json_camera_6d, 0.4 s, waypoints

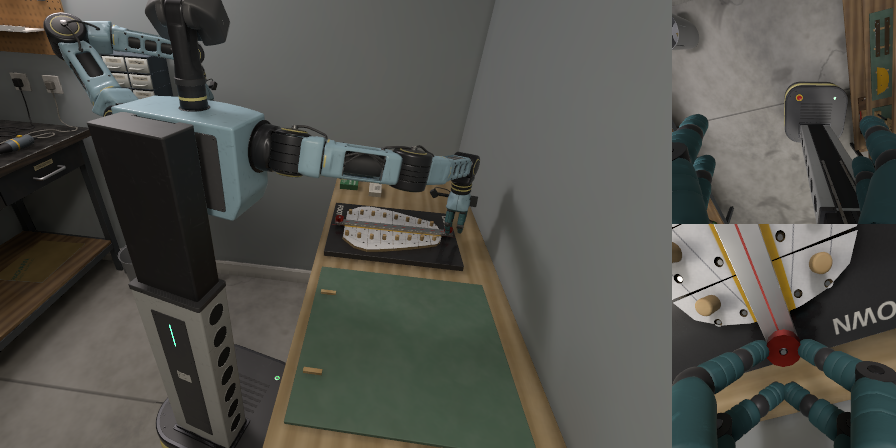R 385 15 1169, 3 86 51, 43 -47 77, 20, tips 18 -18 131, 19 18 131, -19 6 127, -19 -6 127. L -443 -331 1200, -5 84 53, 94 23 -27, 112, tips 19 66 131, 19 -66 131, -19 -66 131, -19 66 131. Base. Camera 678, 5 -84 -54
{"right": {"position": [0.385, 0.015, 1.169], "rotation": [-0.901, -0.200, 0.386, 0.434, -0.467, 0.771], "gripper": 0.020, "thumb": [0.018, -0.018, 0.131], "index": [0.019, 0.018, 0.131], "middle": [-0.019, 0.006, 0.127], "ring": [-0.019, -0.006, 0.127]}, "left": {"position": [-0.443, -0.331, 1.200], "rotation": [0.350, -0.487, 0.800, 0.935, 0.227, -0.271], "gripper": 0.112, "thumb": [0.019, 0.066, 0.131], "index": [0.019, -0.066, 0.131], "middle": [-0.019, -0.066, 0.131], "ring": [-0.019, 0.066, 0.131]}, "base": [0.000, 0.000, 0.000]}

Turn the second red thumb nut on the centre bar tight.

{"right": {"position": [0.386, 0.014, 1.170], "rotation": [-0.915, -0.185, 0.358, 0.402, -0.475, 0.783], "gripper": 0.007, "thumb": [0.018, -0.019, 0.131], "index": [0.019, 0.019, 0.131], "middle": [-0.019, 0.007, 0.127], "ring": [-0.019, -0.007, 0.127]}, "left": {"position": [-0.443, -0.331, 1.200], "rotation": [0.351, -0.487, 0.800, 0.935, 0.226, -0.272], "gripper": 0.112, "thumb": [0.019, 0.066, 0.131], "index": [0.019, -0.066, 0.131], "middle": [-0.019, -0.066, 0.131], "ring": [-0.019, 0.066, 0.131]}, "base": [0.000, 0.000, 0.000]}
